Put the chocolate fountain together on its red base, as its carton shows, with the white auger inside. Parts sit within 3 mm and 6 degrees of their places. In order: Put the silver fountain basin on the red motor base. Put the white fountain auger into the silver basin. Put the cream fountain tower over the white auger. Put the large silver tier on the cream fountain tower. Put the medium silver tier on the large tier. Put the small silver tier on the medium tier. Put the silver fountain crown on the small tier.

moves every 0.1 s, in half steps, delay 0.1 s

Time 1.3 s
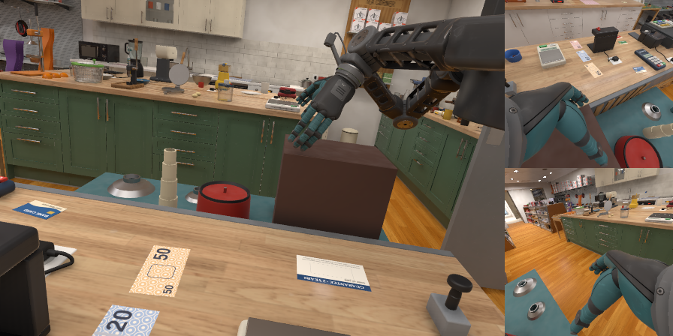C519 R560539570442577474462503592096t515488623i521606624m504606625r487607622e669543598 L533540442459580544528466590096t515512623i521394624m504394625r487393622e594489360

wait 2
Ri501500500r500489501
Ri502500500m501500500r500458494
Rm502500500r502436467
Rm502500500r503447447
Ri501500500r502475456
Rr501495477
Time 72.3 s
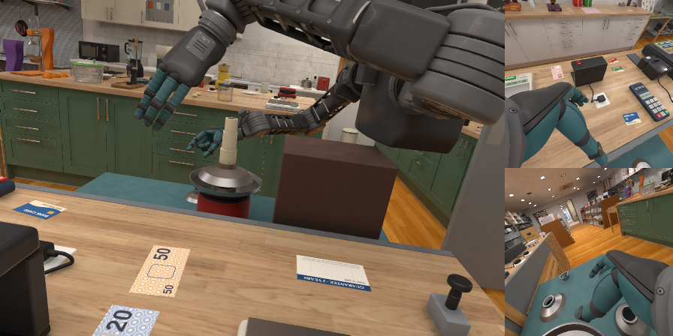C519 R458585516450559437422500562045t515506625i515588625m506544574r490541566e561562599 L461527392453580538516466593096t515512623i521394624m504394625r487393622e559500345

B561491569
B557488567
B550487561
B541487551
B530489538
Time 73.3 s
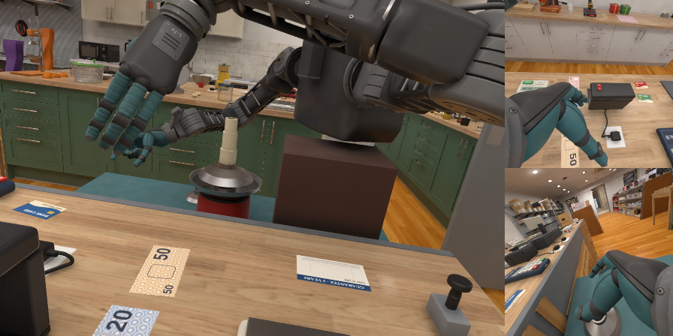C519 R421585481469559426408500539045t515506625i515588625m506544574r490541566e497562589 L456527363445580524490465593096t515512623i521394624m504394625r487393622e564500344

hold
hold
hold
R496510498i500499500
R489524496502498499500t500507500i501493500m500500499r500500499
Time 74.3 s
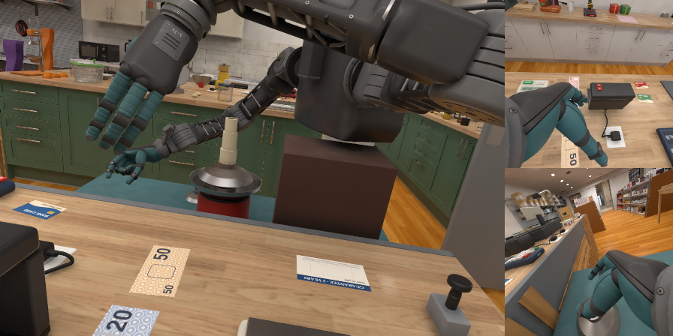C519 R414604480474562426406500533039t515510625i515584625m506543574r490541566e497565585 L456527363445580524490466593096t515512623i521394624m504394625r487393622e564500344

R484582493504494499500
R489558493504496499500
R495534494
R497514497
R499506498500500500500
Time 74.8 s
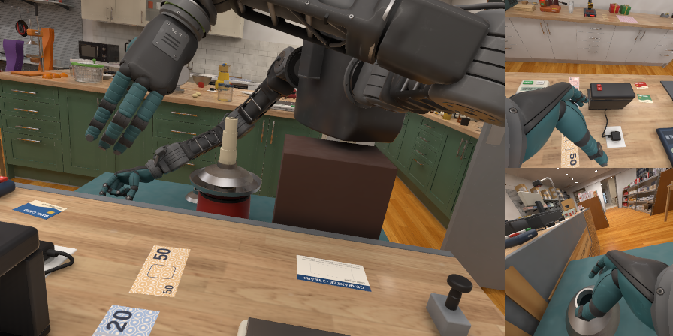C519 R412617479477564427405500530042t515508625i515586625m506544575r490541566e497569579 L456527363445580524490466593096t515512623i521394624m504394625r487393622e564500344

hold
hold
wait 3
R501500502
hold
hold
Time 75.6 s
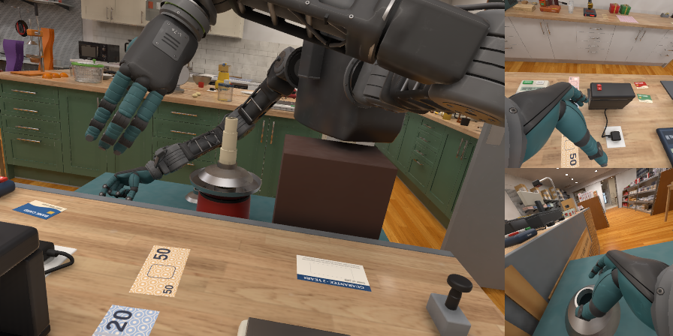C519 R412618479477564427405500530042t515508625i515586625m506544575r490541566e498569579 L456527363445580524490466593096t515512623i521394624m504394625r487393622e564500344

hold
R500508497
R500516497
R499526496e498506489
R496532493
R495528491
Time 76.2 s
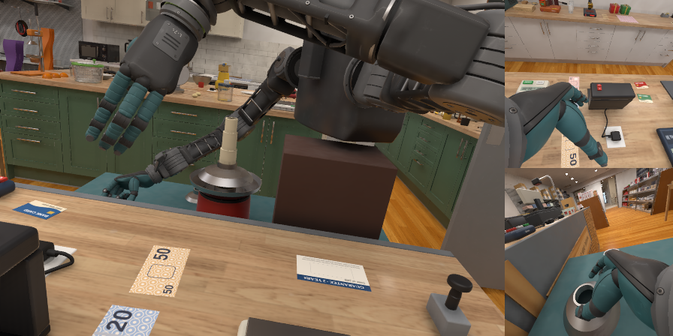C519 R411622478477564427405500530042t515508625i515586625m506544575r490541566e498571577 L456527363445580524490466593096t515512623i521394624m504394625r487393622e564500344

R499522493
R500512497
hold
hold
Rt500504500i500495500
hold
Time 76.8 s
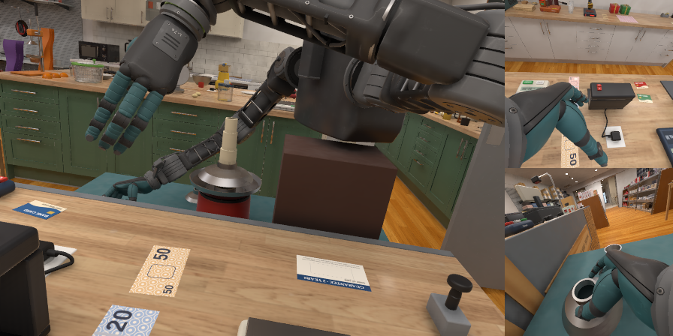C519 R411625477477564427405500530042t515508625i515586625m506544575r490541566e498572575 L456527363445580524490466593096t515512623i521394624m504394625r487393622e564500344

Rt500504500i500495500
Rt500504500i500495500
Ri500495500
Rt500503500i500495500
Rt500499500i500499500
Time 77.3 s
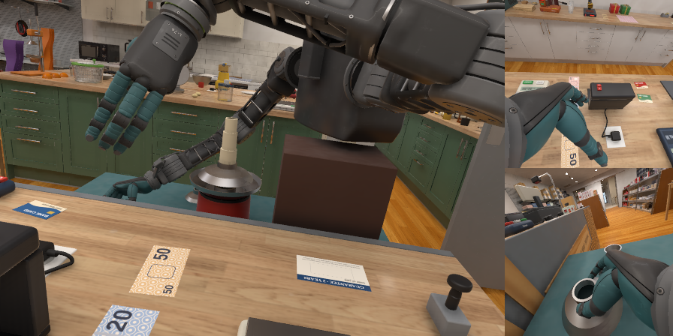C519 R411625477477564427405500530033t515513625i515578625m506544574r490541566e498572575 L456527363445580524490466593096t515512623i521394624m504394625r487393622e564500344

Rt500507499i500492499m500500499r500500499
Rt501515498i501485498m500500497r500500497
Rt501521496i502480496
R500498500t501519497m500500497r500500497
R500488500t501522496i502479495m500500497r500500497
R500472500m500500497
R502444499m500500497r500500497
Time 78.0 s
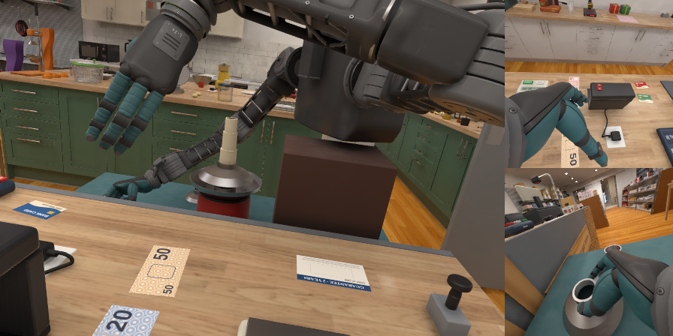C519 R412623477477564427405500530030t514515624i515576625m506544570r490541561e498571576 L456527363445580524490466593096t515512623i521394624m504394625r487393622e564500344

R502422499i503479496m500500497r500500497e481472527
R504404499e476464531
R507396499m500500497r500501497e476464531
R511392498e478466527
R513392497500500500500t503521496m500500497e479466521
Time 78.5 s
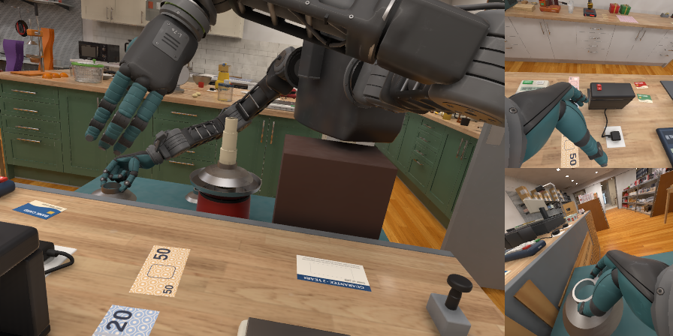C519 R413598477477564427405500530030t514515624i515576625m506544565r490541557e493563583 L456527363445580524490466593096t515512623i521394624m504394625r487393622e564501344

R515390495m500501498r500501499e479468515
R515392495500502500500e476470512
R516392497e475470508
R516392497e474470504
R516392497e473470499
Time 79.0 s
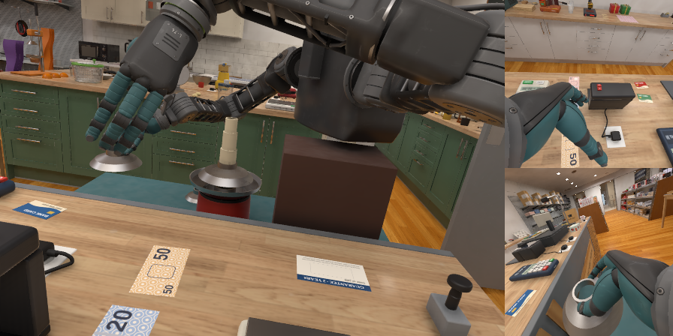C519 R417570476476564427405500531030t515515624i515576625m506545563r490542556e486555586 L456527363445580524490466593096t515512623i521394624m504394625r487393622e564500344

R517394496e471472494
R517392496500500500500e468472488
R517394496e467472483
R517400496e467474480
R516414497500502500500e469476479
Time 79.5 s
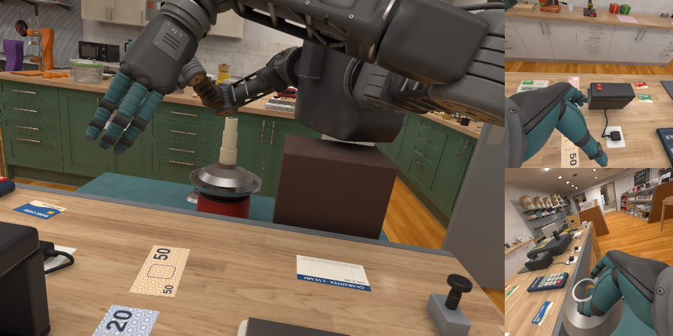C519 R422542475476564427405500532030t515515624i515576625m506545563r490542556e478548583 L456527363445580524490466593096t515512623i521394624m504394625r487393622e564500344

R511436498
R506460498
R502482499
hold
R500500500
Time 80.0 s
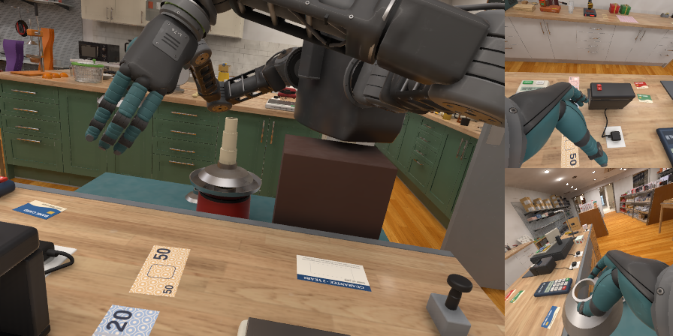C519 R423533474475564428405500533030t515515624i515576625m506545563r490542556e475545580 L456527363445580524490466593096t515512623i521394624m504394625r487393622e564500344

hold
B499500499
B494503497
B484507493
B472512488
B461517483
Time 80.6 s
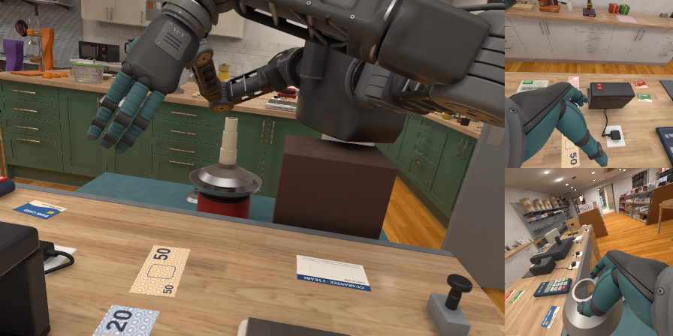C519 R427532476474564428406500534030t515515624i515576625m506545563r490542556e483545581 L458527364445580525492466594096t515512623i521394624m504394625r487393622e567500343

B452521479
B446523476
B441523474
B438523473
B438522473
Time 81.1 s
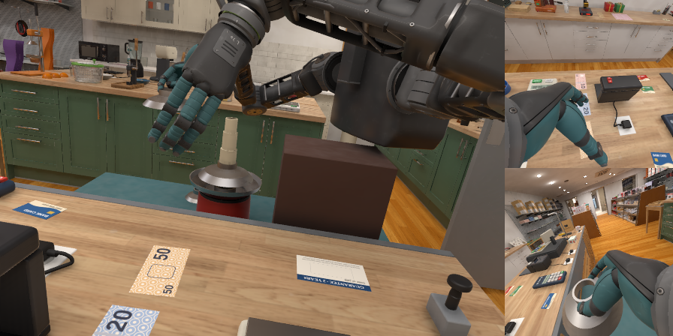C519 R457533484468564430409500542030t515515624i515576625m506545563r490542556e523545584 L478527370447580529500466594096t515512623i521394624m504394625r487393622e586500340

B441519474
B446516477
B453514480
B462511484
B473507488
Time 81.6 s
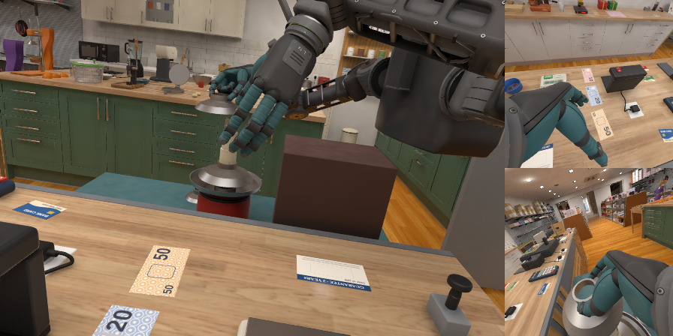C519 R488533492462564433413500549030t515515624i515576625m506545563r490542556e560545587 L500527377450580534508466594096t515512623i521394624m504394625r487393622e603500338

B485503493
hold
hold
hold
hold
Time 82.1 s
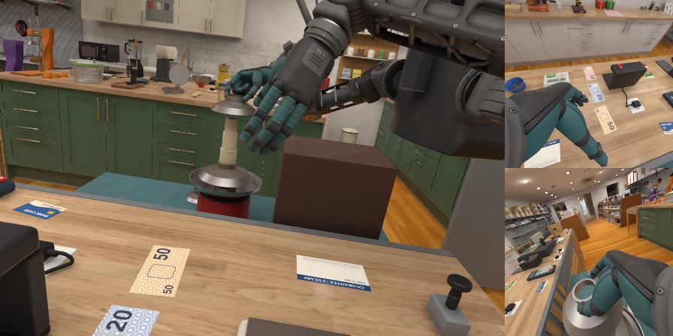C519 R493533494461564434414500551030t515515624i515576625m506545563r490542556e565545587 L503527378451580534509466593096t515512623i521394624m504394625r487393622e605500338

hold
hold
hold
R497494503500498500500
R495492507
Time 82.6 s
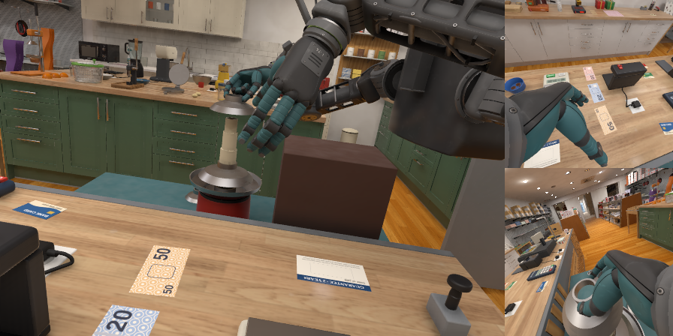C519 R493533494461564434414500551030t515515624i515576625m506545563r490542556e565545588 L503527378451580534509466593096t515512623i521394624m504394625r487393622e605500338

R495506507500496500500
R498526501500494500500
R500530500
R500518500
R500508500
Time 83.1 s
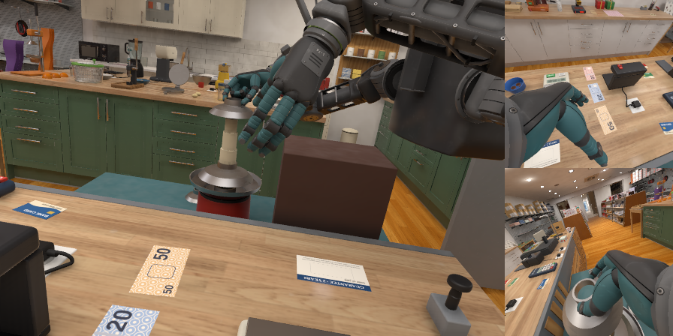C519 R493536495463564433412500548030t515515624i515576625m506545563r490542556e568546589 L503527378451580534509466593096t515512623i521394624m504394625r487393622e605500338

hold
R500500500
hold
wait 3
R497498500
hold
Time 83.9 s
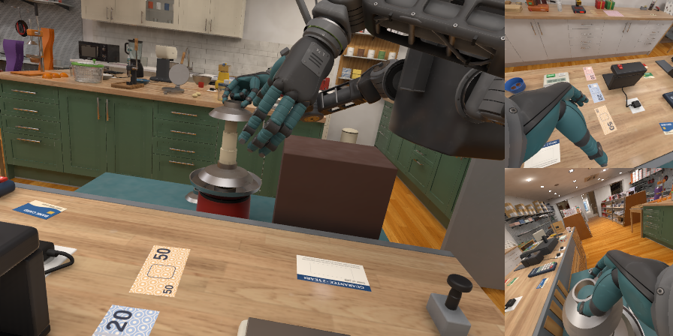C519 R493537495463564433412500548030t515515624i515576625m506545563r490542556e568546589 L503527378451580534509466593096t515512623i521394624m504394625r487393622e605500338

hold
hold
R501512502497500500500
R500526503496500501500
R500544503
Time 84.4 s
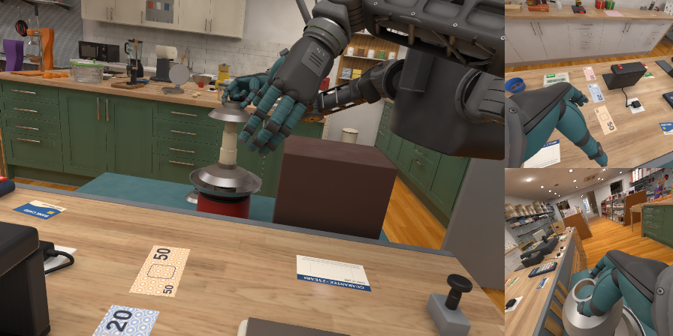C519 R492540495463563432412500548030t515515624i515576625m506545563r490542556e569548590 L503527378451580534509466593096t515512623i521394624m504394625r487393622e605500338

R501556502498500501500
R500562500e525514510
R500556500
R500542500
R500530500
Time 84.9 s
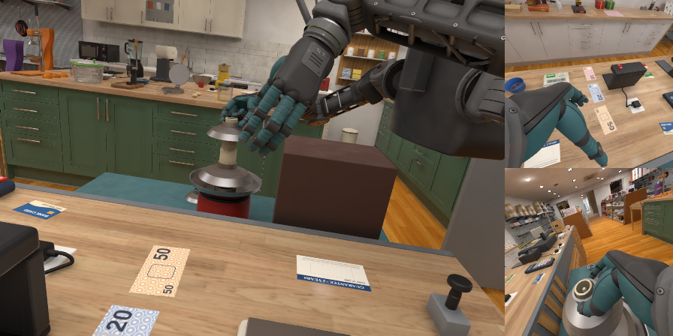C519 R492554495463562431412500548030t515515624i515576625m506545563r490542556e575552592 L503527378451580534509466593096t515512623i521394624m504394625r487393622e605500338

R500532500
R500538500
R500544500
R498544501
R498540501
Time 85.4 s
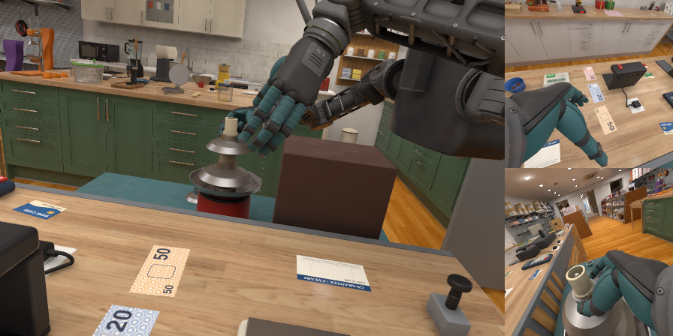C519 R493564495463563431412500548031t515515624i515576625m506545563r490542556e579555592 L503527378451580534509466593096t515512623i521394624m504394625r487393622e605500338

R500530500e507506502
R500516500e501500502
hold
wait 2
Rt501516498i501484497r500501500
Rt500505500i500495500r500501500
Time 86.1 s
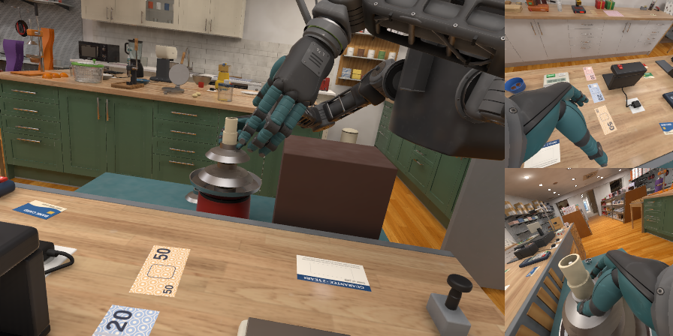C519 R493568495463562431412500548032t515514625i515577626m506545563r490543556e580556592 L503527378451580534509466593096t515512623i521394624m504394625r487393622e605501338

Rt500499500i500501500r500499500
Rt500497500i500503500r500499500
R499502498t500496500i500505500
Rt500495500i500507500m500499505r500499504
R500500500t500497500i500505500m500500506r500498506
Rt500499500i500502500m500500506r500498508
R501498502t500501500m500500506
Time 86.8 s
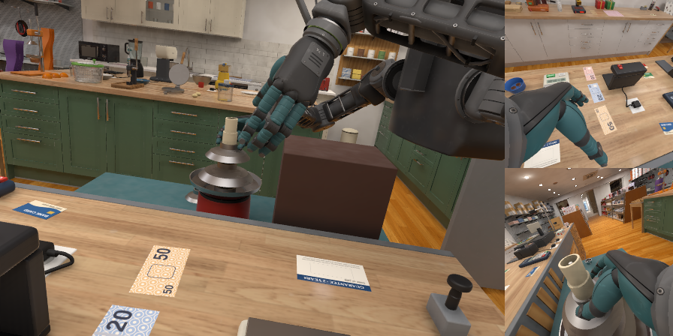C519 R492568495463562431412500548041t515509624i515584626m506544569r490540562e580556592 L503527378451580534509466593096t515512623i521394624m504394625r487393622e605501338

R505494509m500499505r500500504
R510486521
R519478534
R522472544500502500500m500500501
R516474555500506500500
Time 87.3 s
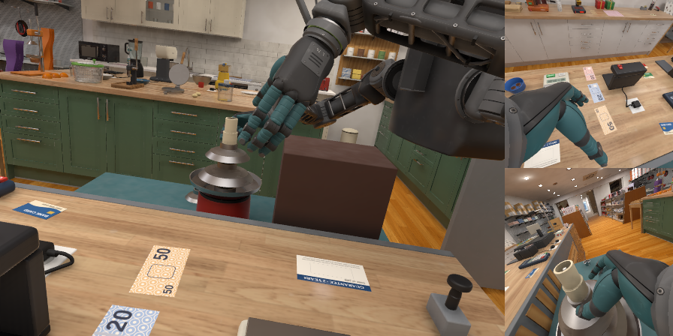C519 R496564502462562431412500548039t515510624i515584626m506543574r490540566e583551598 L503527378451580534509465593096t515512623i521394624m504394625r487393622e605501338

R504484566500510500500e531454545
R484510580500516500500e531458539
R468534588500520500500
R458558583500522500500
R456572572500522500500
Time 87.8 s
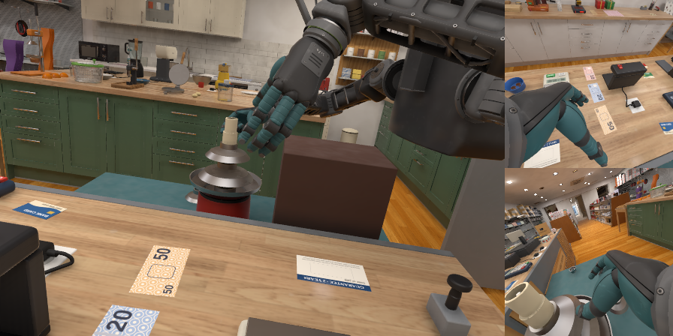C519 R491568522453562438420500561039t515510624i515584626m506543574r490540566e591543607 L503527378451580535509465593096t515512623i521394624m504394625r487393622e605501338

R457584561502522499500
R459590554502520499500
R460596545500520500500e501542473
R462600538500520500500e497548466
R462604530500518500500e496554459
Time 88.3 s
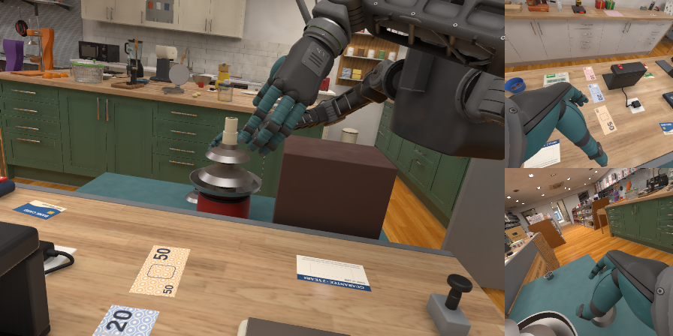C519 R479592537443563448433500574039t515510624i515584626m506543574r490540566e592553601 L503527378451580534509466593096t515512623i521394624m504394625r487393622e605500338

R466606524500516500500e494556453
R469600516502516499500e491554450
R474590509502514499500e490548448
R479564503
R489540499500504500500
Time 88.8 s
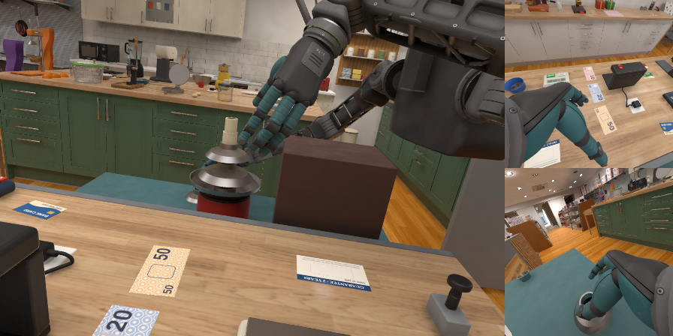C519 R471616541437563455442501581039t515510624i515584626m506543574r490540566e590566589 L503527378451580534509466593096t515512623i521394624m504394625r487393622e605500338

R494518500
R497508500500502500500
hold
hold
hold
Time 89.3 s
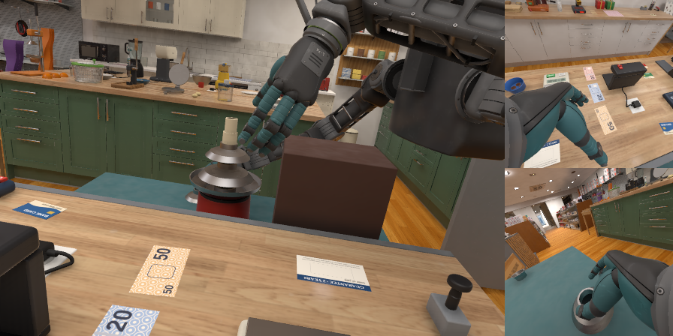C519 R470619541437563455443500582039t515510624i515584626m506543574r490540566e590567587 L503527378451580534509466593096t515512623i521394624m504394625r487393622e605500338

R498506501t500503500i500497500
R496516501t501509499i501491499m500500498r500500498
R493528498t500504500i500496500m500500499r499500500
R490534495t500499500i500502500m500500501r500500501
R492530494m500500501
R493522495
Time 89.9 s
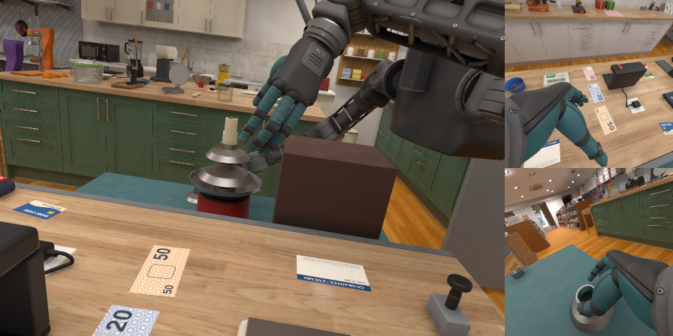C519 R469625540437563455443500582033t515514624i515580625m506543574r490540566e589570583 L503527378451580534509466593096t515512623i521394624m504394625r487393622e605500338

hold
hold
hold
Rt500506500i500495500
hold
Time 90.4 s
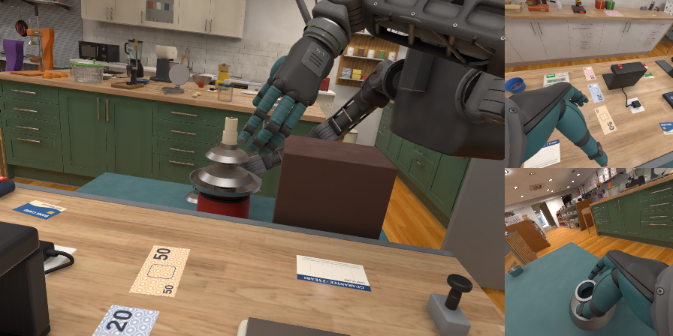C519 R468627540437563456443500582035t515512624i515582625m506543574r490540566e589571582 L503527378451580534509466593096t515512623i521394624m504394625r487393622e605500338

Ri500495500
Rt500499500i500495500
Rt500498500i500495500
Ri500495500
Ri500495500
Rt500502500i500498500
Rt501509499i501492498m500500499r500500498
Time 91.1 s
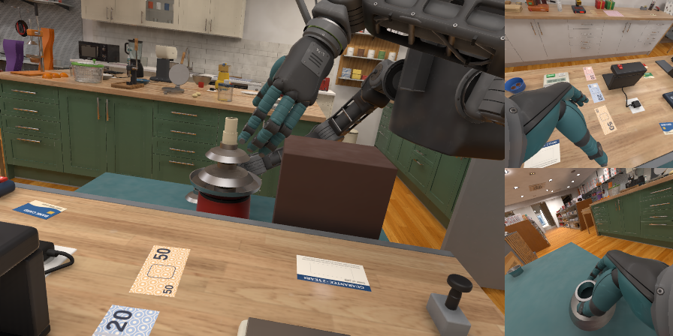C519 R468627540437563456443500582029t515514624i515573626m506543574r490540566e589571582 L503527378451580534509466593096t515512623i521394624m504394625r487393622e605500338

Rt501517498i502486497m500500497r500500497
Rt501520496i502482495
Rm500500497r500500497
R500494500t501520496i502481495m500500497r500500497
R500484500m500500497
R500462500500502500500m500500497r500500497e496486517
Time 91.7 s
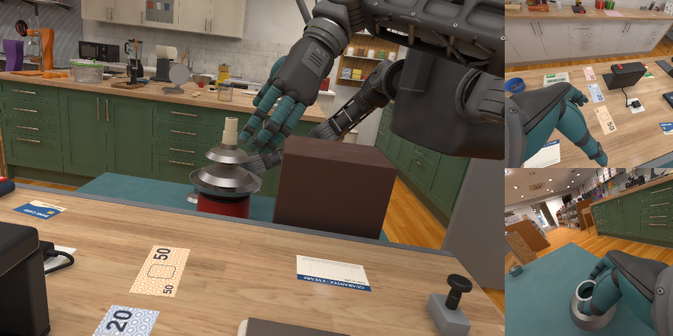C519 R468626540437563455443500582025t515517624i515572625m506543570r490540562e589570582 L503527378451580534509466593096t515512623i521394624m504394625r487393622e605500338

R499436498500504500500m500500497e494480524
R497412497501506502500m500500497r500501497e492478525
R499402493500508500500e491478521
R501396489500508500500m500500497r500501498e487478516
R501394486500506500500e483478514
